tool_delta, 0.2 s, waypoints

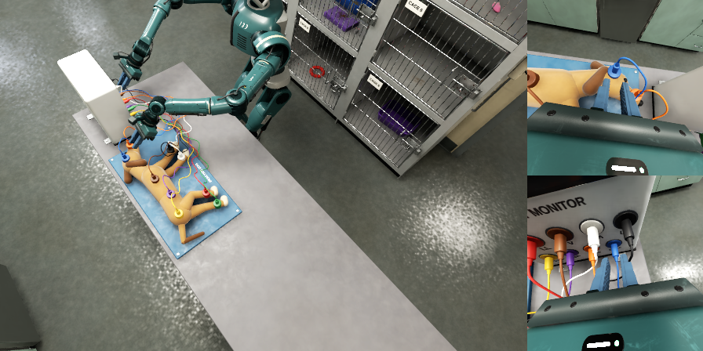R -608 1156 1064, -57 71 -42, -63 -6 77, 20. L -464 1100 698, -58 71 -40, -56 1 83, 20. Base. Camera 1266, 6 89 46, 100 -7 0

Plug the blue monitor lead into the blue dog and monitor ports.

R490501461500500500500 L466505450500500500500 B500500500
